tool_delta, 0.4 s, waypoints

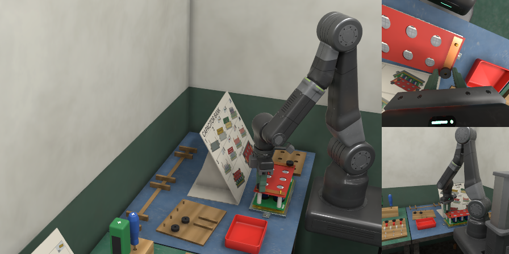R 254 888 1394, 0 100 0, 9 0 -100, 35. Base. Camera 1766, 1 43 90, 100 -2 0

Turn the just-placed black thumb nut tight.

R500500500500500501465 B500500500
